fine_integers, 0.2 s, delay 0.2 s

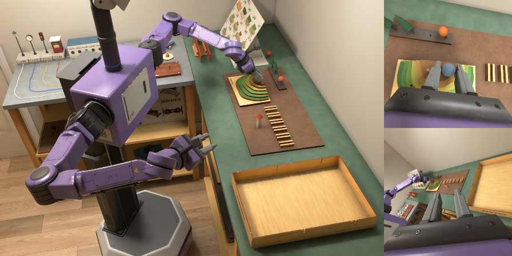R 504 -215 1215, 32 90 -30, 81 -42 -40, 30. L 477 547 952, 55 28 -79, 45 -89 1, 33. Base. Camera 832 -1015 2053, -32 67 -67, 92 38 -6
50431,-21469,121486,-18521,-7800,-9875,2957,47670,54746,95203,-27595,-6624,-9572,3259,0,0,0

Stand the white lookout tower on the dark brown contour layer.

50438,-21484,121484,-18520,-7799,-9875,2957,45998,50882,97646,-27999,-5765,-9507,3259,0,0,0
